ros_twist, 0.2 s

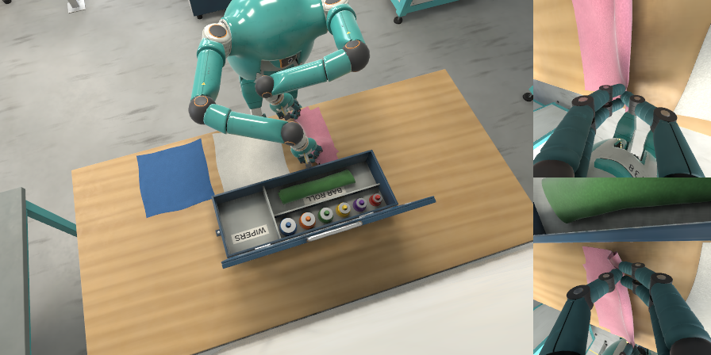R 566 -2 46, 0 39 -92, 0 -92 -39, 0, tips 0 -8 146, 12 4 147, -12 5 147. L 368 -13 47, 1 46 -89, 0 -89 -46, 0, tips 0 7 146, 12 -4 148, -12 -4 147. Base. Camera 1064 -298 1180, -38 9 -92, 27 96 -2

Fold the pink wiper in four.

right_twist: {linear: {x: -0.001, y: -0.068, z: -0.041}, angular: {x: 0.24, y: 0.01, z: 0.00}}
right_gripper: {position: 0.000}
right_thumb: {thumb_x: 0.000, thumb_y: 0.000, thumb_z: 0.000}
right_index: {index_x: 0.000, index_y: 0.000, index_z: 0.000}
right_middle: {middle_x: 0.000, middle_y: 0.000, middle_z: 0.000}
left_twist: {linear: {x: -0.002, y: -0.071, z: -0.042}, angular: {x: 0.26, y: 0.02, z: 0.00}}
left_gripper: {position: 0.000}
left_thumb: {thumb_x: 0.000, thumb_y: 0.000, thumb_z: 0.000}
left_index: {index_x: 0.000, index_y: 0.000, index_z: 0.000}
left_middle: {middle_x: 0.000, middle_y: 0.000, middle_z: 0.000}
cmd_vel: {linear: {x: 0.000, y: 0.000}, angular: {z: 0.00}}
